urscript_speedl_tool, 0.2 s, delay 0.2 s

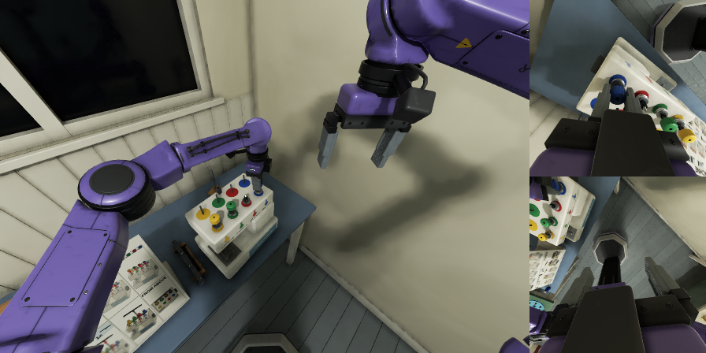R 160 199 261, 0 100 0, 100 0 3, 94. L -24 462 456, 0 100 0, -28 0 -96, 28. Base. Camera 1467, 0 68 73, 100 0 0

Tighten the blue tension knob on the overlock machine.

speedl(in_tool([0.000, 0.000, 0.000, 0.00, 0.00, 0.00]), a=5) # right
rq_move(0) # right
speedl(in_tool([0.000, 0.000, 0.000, 0.00, 0.00, 0.00]), a=5) # left
rq_move(134) # left
set_base([0.000, 0.000, 0.00])
